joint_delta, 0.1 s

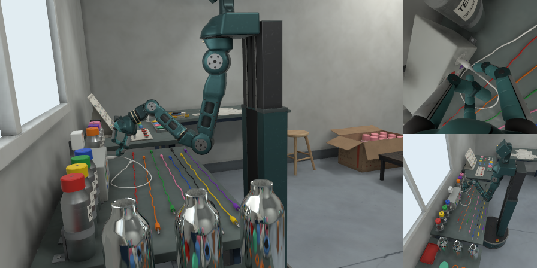R joints 26 7 127 24 -71 159, 506 -135 113, 45 -4 -89, -89 -2 -45, 27, tips 0 29 106, 15 9 153, -16 9 153. Torso joints 614. Base. Camera 497 1277 447, -25 -95 -20, -96 26 -5

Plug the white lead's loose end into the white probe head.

R481514559468421419499t500500500i500500500m500500500 B500500500
